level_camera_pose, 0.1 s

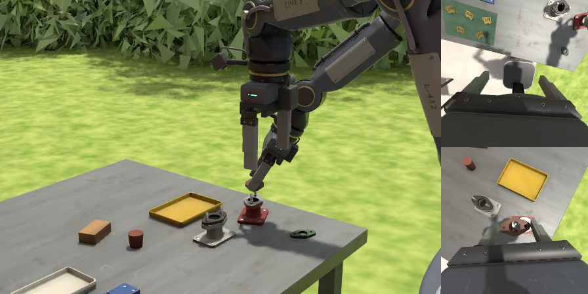R 73 486 1297, -49 87 6, 12 0 99, 69. L 77 319 979, 0 100 0, 50 0 87, 110. Camera 1411, 0 30 95, 100 0 0
R518622574451587506512500599069 L519580495500600500550500587110

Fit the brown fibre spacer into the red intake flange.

R518624580452587511522500598061
